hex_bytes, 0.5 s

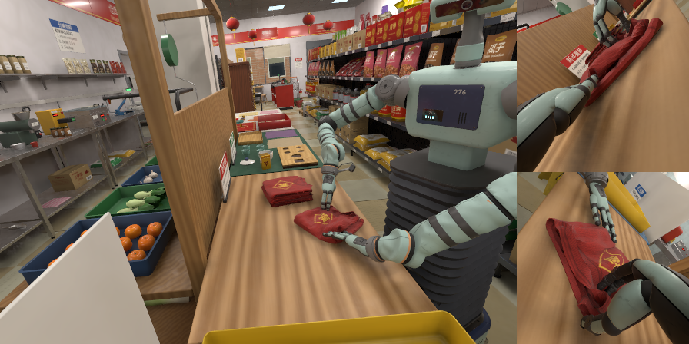R 218 491 817, -5 100 -2, -47 -4 -88, 40, tips 13 13 105, 18 66 105, 3 65 105. L 216 541 591, -22 93 28, 58 36 -73, 25, tips 46 -87 62, 22 -120 82, 4 -129 85. Base. Camera 1333, -4 37 93, 99 10 0

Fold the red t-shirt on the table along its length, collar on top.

80080080080080080082A8008008008008008008008008007FB81C842800800800AD88008008007FE7EF801800800800800800800
